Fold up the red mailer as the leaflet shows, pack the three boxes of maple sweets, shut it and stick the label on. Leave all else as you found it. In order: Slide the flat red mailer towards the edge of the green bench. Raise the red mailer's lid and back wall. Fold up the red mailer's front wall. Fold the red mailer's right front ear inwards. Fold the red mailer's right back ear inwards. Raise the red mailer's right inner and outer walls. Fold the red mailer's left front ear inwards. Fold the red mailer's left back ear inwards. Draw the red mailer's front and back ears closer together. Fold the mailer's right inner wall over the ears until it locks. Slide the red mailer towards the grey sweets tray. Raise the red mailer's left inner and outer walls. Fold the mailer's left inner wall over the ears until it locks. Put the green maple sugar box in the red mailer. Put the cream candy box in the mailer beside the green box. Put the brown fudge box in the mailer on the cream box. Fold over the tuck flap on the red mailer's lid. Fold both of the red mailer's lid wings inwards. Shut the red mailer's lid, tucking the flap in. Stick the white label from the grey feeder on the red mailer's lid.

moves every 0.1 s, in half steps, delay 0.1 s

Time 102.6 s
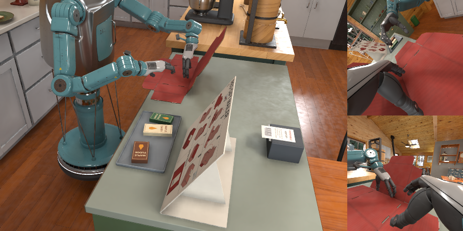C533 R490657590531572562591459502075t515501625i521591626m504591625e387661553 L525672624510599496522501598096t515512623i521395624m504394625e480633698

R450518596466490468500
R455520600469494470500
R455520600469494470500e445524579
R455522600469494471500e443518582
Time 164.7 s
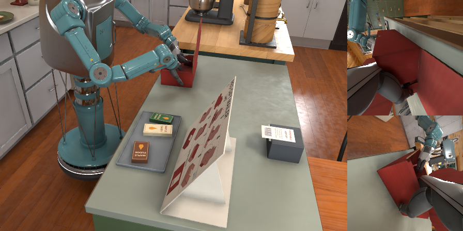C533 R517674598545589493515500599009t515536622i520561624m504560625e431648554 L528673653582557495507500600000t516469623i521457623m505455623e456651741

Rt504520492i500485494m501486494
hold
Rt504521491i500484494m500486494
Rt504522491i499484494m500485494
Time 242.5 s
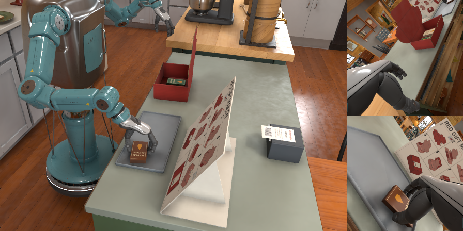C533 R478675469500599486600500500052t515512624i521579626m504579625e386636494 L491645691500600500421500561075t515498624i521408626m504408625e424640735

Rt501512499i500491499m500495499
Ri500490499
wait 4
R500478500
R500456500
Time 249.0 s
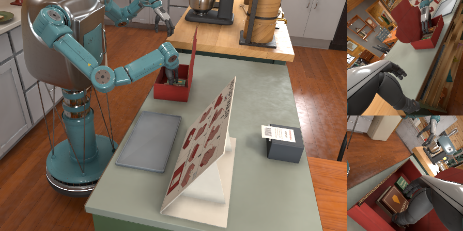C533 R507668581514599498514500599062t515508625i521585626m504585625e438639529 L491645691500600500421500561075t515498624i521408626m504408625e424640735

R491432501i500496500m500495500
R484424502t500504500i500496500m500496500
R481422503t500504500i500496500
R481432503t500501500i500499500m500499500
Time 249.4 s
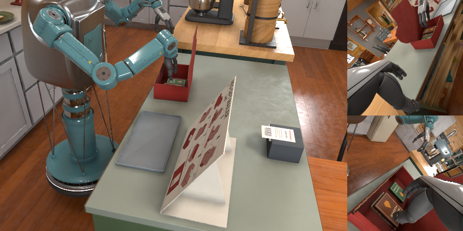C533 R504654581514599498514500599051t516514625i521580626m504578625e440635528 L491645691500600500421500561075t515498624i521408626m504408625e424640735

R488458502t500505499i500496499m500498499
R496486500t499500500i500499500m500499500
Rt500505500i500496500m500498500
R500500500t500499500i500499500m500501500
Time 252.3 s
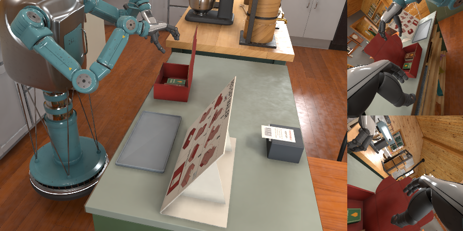C533 R502620587559580510565446553068t515505624i521589626m504588625e420642529 L475638644499600500438499578041t515480624i521425625m504423625e431636712

R537448509527550472500e520486524 Lt500506501
R537448511527550472500e526480531 L500500500501500498500
R541452511527550472500e530474541
R554466506525548467500e520486554
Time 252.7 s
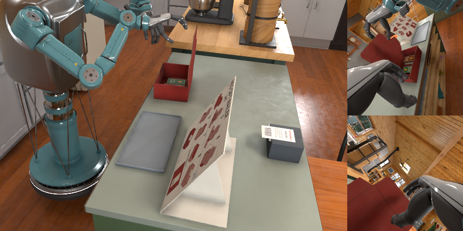C533 R510609588575566499565426516068t515505624i521589626m504589625e424640536 L476638640500600500440500580049t515486624i521422625m504421625e435636707

R565488501520540463500e506502561 L500500500
R564516497510522465500
R556536496502508470500
R535530495499500482500
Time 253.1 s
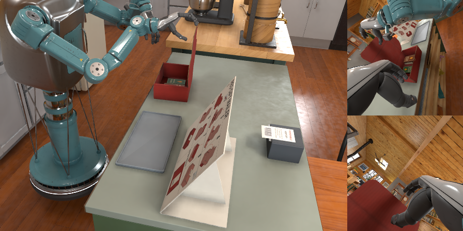C533 R524608588587547487547412493069t515505624i521589626m504589625e427639546 L476638640500600500440500580049t515486625i521421625m504421625e435635707

R512512498
hold
hold
R501500498
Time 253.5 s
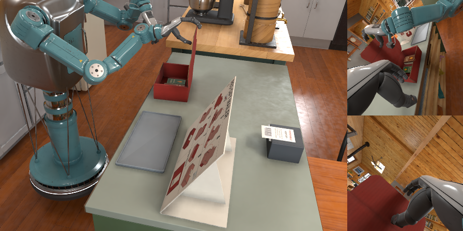C533 R527610588590542487542409494069t515505624i521589626m504589625e425640547 L476637640500600500440500580049t515486625i521421625m504421625e435635707

hold
R501504498
R503522499499502493500
R504540502497502486500
R494540504495500470500
R479532504493500456500e479526489
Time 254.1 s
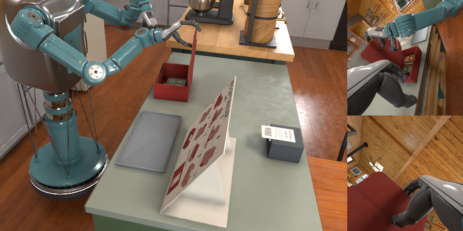C533 R527614587591538486537407494069t515505624i521589626m504589625e424643547 L476638640500600500440500580049t515486625i521421625m504421625e435635707

R465528505493500451500
R458526506494498454500
R456532507497498466500i500496500
R460540507498500480500t500499500i500494500
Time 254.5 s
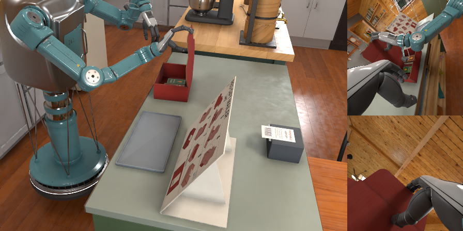C533 R521618589599506485506400499071t515505624i521594625m504589625e420647545 L476637640500600500440500580049t515486625i521421625m504421625e435635707

R468548504498500495500i500491501
R475556502499500506500i500487502
R482562501501502518500i500483503m500495501
R485564500502502531500i499479503m500493501
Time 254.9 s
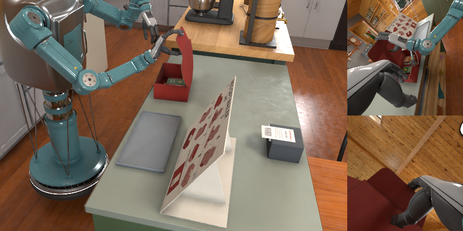C533 R512624590599497486497400500078t515504624i521601623m504594625e415651544 L475637640500600500440500580049t515486625i521421625m504421625e435635707

R483540499505502545500i499483501m500494500
R481524498508502558500i500488500e466524503
R486516498507500564500e483512510
R492514499506500561500i500493500m499500500e498502514
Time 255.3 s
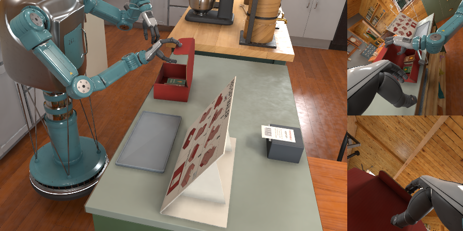C533 R508634591595526486526404496067t515504624i521586626m504587625e408657544 L475637640500600500440500580049t515486625i521421625m504421625e435635707

R496510500505500539500i499495500m500502500
R499506502502500516500i499496500
Ri499497500m500502500
Ri500497500m500501500
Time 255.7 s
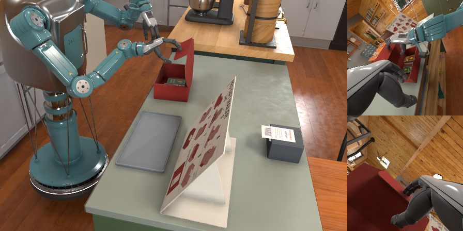C533 R506636591585552488551414492067t515504624i521585626m504588625e408658546 L476637640500600500440500580049t515486625i521421625m504421625e435635707

Ri500498500
Ri500498500
Ri500499500
R501490498499500502500t500506500i500495500m500494500 L507500499499506493500
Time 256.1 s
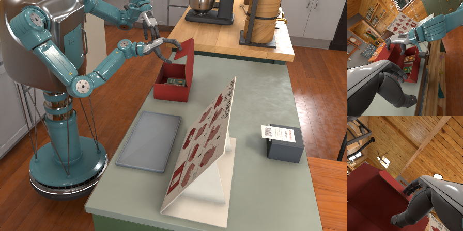C533 R506636591585552488551414492068t515504624i521586626m504589625e408658546 L476637640500600500440500580049t515486625i521421625m504421625e435635707

R501464498499500497500i500495500m500490500 L520498500500518480500
R502438496496498494500t500506500i500501500m500501500 L529498499502526470500
R501422492491494492500t500505500m500504500 L533498499501528466500
R499434478480486491500t500501500i500499500m500499500e522474448 L535498500501530466500
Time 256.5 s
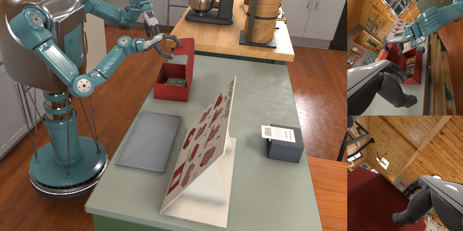C533 R507627590586549488549413495060t515510624i521585626m504586625e411655545 L480637640516599500452508587049t515486625i521421625m504421625e433636709

R494468463465476491500t500507500i500492500m500493500e507472401 L535498500502530464500
R490498452453468493500t500507500 L535498500502530464500
R488512447449466493500t500502500i500498500m500498500 L535500500502530464500
R486514446449464493500t500504500i500497500m500498500 L534500501502530464500
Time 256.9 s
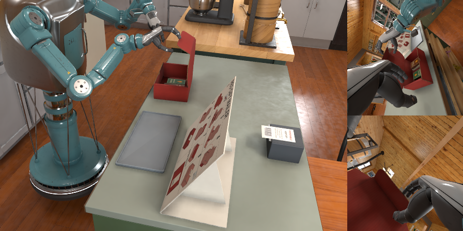C533 R505621583591541491542413527049t516517624i521580626m504581625e410648521 L489636640540592494475517596049t515486625i521421625m504421625e430637712

R486516446450464496500t500498500i500499500 L536500502500530463500
R488516447450464496500i500498500 L537500500500530463500
R490516448448466495500 L537500500502530464500
R488516447448466495500i500497499 L536500502502530464500
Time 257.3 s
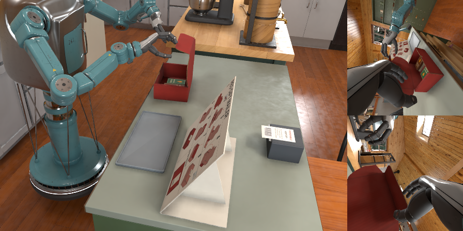C533 R503623573593536500529427562049t515516624i521581626m504580625e405637503 L496636639558580485499519598049t515486625i521421625m504421625e428638713

R489516445450464496500 L536500502502530464500
R489516445450464496500i501497499 L536500502502530464500
R490516446448466495500 L539500501502530464500
R490514446448466495500 L540502502503530462500
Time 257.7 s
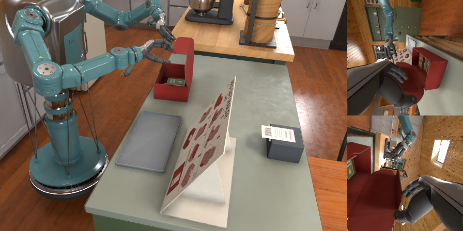C533 R500626563594534510507455589049t515515624i521579625m504580625e400617488 L504635639572563471525515596049t515486625i521421625m504421625e428639713

R493514445450464494500i500501501e496418485 L540502502501530461500
R512522446455466494500e509456499 L546504500500530465500
R543534451464468493500e535492519 L557508494500528470500
R563538464479474493500 L561510489499522476500
